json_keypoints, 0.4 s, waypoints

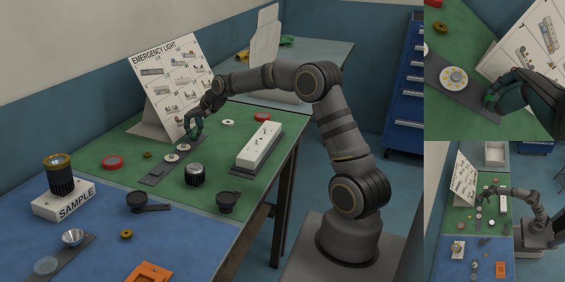R 583 -194 803, 0 0 -100, 99 -17 0, 10, tips 13 27 104, 20 49 105, 6 50 106. Base. Camera 59 757 1357, 38 -80 -47, -90 -44 1
{"arm": {"points": [583.1, -194.0, 923.1, 568.3, -191.0, 803.1, 598.1, -196.0, 803.1], "thumb": [12.9, 26.6, 104.3], "index": [20.3, 49.3, 105.5], "middle": [5.8, 49.6, 105.7]}, "base": [0.0, 0.0, 0.000]}

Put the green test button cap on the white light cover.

{"arm": {"points": [523.0, -203.9, 954.2, 513.4, -201.6, 834.2, 533.0, -205.4, 834.3], "thumb": [13.7, 33.6, 102.1], "index": [19.3, 46.0, 104.1], "middle": [5.6, 45.0, 103.9]}, "base": [0.2, -0.1, 0.000]}
